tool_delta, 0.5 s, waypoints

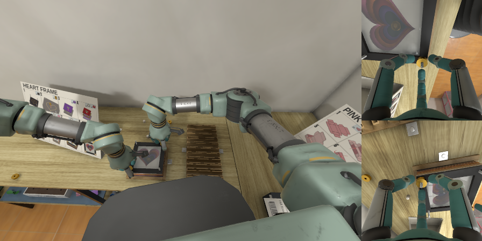R -85 597 366, 0 100 1, -68 1 -73, 34, tips 0 -25 147, 22 12 147, -22 13 147. L -218 600 243, 0 100 0, 55 0 -83, 34, tips 0 25 147, 22 -13 146, -22 -13 147. Base. Camera 668, 0 77 64, 100 0 0

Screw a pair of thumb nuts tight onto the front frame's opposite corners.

R500500500499499346501t500500500i501500500m500500500 L500500500500499341500t500500500i500500500m500500500 B500500500
